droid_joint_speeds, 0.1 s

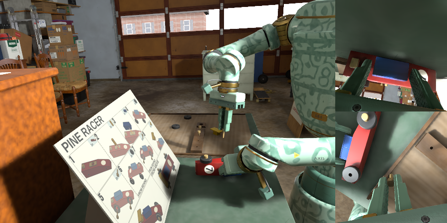R joints 77 30 -78 108 100 -112 -87, 479 -93 853, 13 5 -99, 31 -95 0, 11. L joints 52 18 -48 65 115 -88 -55, 524 29 766, -16 -75 -64, 97 -23 2, 63. Torso joints 268. Base. Camera 939 604 1175, -34 -89 -30, -93 37 -6

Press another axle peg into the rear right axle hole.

[0.12, -0.62, -0.18, -0.45, 0.32, -0.11, 0.15, 1.00, 0.00, 0.00, 0.00, 0.00, 0.00, 0.00, 0.00, 0.43, 0.000, 0.000, 0.000, 0.00]
